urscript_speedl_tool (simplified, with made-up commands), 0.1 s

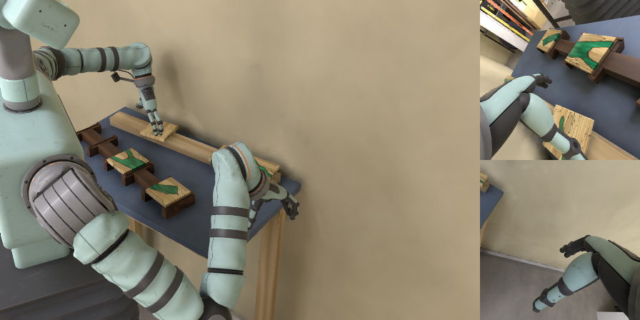R 97 827 933, 0 100 0, 90 0 44, 81, tips 13 -10 103, 18 89 104, 3 90 105. L -249 993 1556, -10 98 15, -53 -18 83, 81, tips 13 31 89, 18 -110 90, 3 -111 90. Base. Camera 1081, 2 59 81, 100 -4 0

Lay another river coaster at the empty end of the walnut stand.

right: speedl(in_tool([0.000, 0.000, 0.000, 0.00, 0.00, 0.00]), a=5)
right: rq_move(0)
right: set_thumb([0.000, 0.000, 0.000])
right: set_index([0.000, 0.000, 0.000])
right: set_middle([0.000, 0.000, 0.000])
left: speedl(in_tool([-0.084, 0.055, 0.012, 0.02, 0.17, -1.11]), a=5)
left: rq_move(0)
left: set_thumb([0.000, 0.000, 0.000])
left: set_index([0.000, 0.000, 0.000])
left: set_middle([0.000, 0.000, 0.000])
set_base([0.000, 0.000, 0.00])
